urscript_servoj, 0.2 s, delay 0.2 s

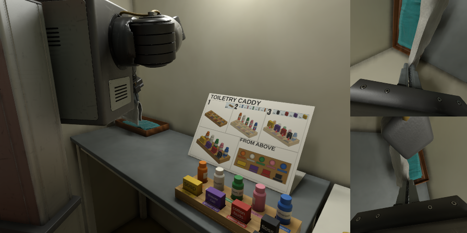R joints 102 -1 -108 90 -70 -20 -59, 607 6 1007, 53 3 -85, 74 -50 44, 4. L joints 100 16 -111 80 -62 -17 35, 704 152 1007, 52 4 -85, -75 50 -44, 4. Torso joints 774. Camera -442 -410 1219, 95 18 -27, 19 -98 -1
servoj([1.7721, -0.0171, -1.8866, 1.5758, -1.2272, -0.3543, -1.0349]) # right
rq_move(245) # right
servoj([1.7492, 0.2716, -1.9352, 1.3994, -1.0877, -0.2921, 0.6079]) # left
rq_move(245) # left
set_torso([0.774])

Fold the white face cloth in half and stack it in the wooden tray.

servoj([1.7643, -0.0066, -1.9731, 1.4417, -1.1607, -0.4337, -1.2013]) # right
servoj([1.6870, 0.2008, -1.9223, 1.1781, -0.9022, -0.3071, 0.4774]) # left
rq_move(243) # left
